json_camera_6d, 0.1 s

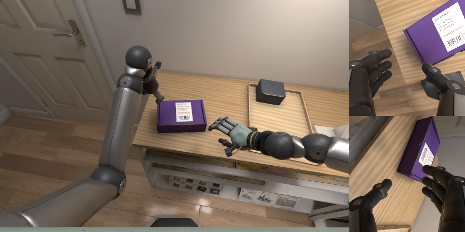R 176 69 672, -51 -6 86, -44 -84 -32, 55, tips 0 -37 145, 23 36 146, 0 35 147, -23 36 146. L -100 -81 711, 1 36 93, 83 51 -21, 55, tips 0 37 145, 23 -35 146, 0 -35 146, -23 -36 147. Base. Head 0 53. Camera 1508, 0 -60 -80
{"right": {"position": [0.176, 0.069, 0.672], "rotation": [-0.739, 0.537, -0.407, -0.437, -0.842, -0.317], "gripper": 0.055, "thumb": [0.000, -0.037, 0.145], "index": [0.023, 0.036, 0.146], "middle": [0.000, 0.035, 0.147], "ring": [-0.023, 0.036, 0.146]}, "left": {"position": [-0.100, -0.081, 0.711], "rotation": [0.555, -0.779, 0.290, 0.831, 0.515, -0.210], "gripper": 0.055, "thumb": [0.000, 0.037, 0.145], "index": [0.023, -0.035, 0.146], "middle": [0.000, -0.035, 0.146], "ring": [-0.023, -0.036, 0.147]}, "base": [0.000, 0.000, 0.000], "head": [0.000, 0.920]}

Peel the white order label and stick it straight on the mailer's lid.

{"done": true}
